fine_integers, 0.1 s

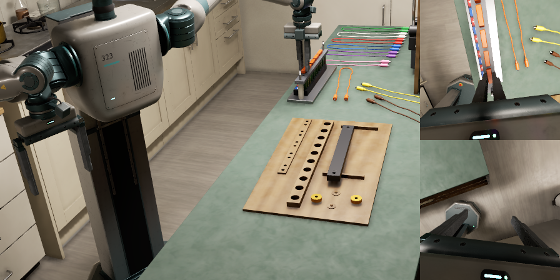R 456 -392 268, 0 0 -100, 0 -100 0, 128. L 175 703 116, 0 0 -100, 89 45 0, 13. Base. Camera 1668 -799 960, -73 50 -47, 61 78 -11
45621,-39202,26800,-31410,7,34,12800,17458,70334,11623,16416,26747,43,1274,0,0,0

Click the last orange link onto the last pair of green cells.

45635,-39194,26798,-31408,6,34,12800,17486,70060,11023,16415,26746,43,0,3,-2,-5
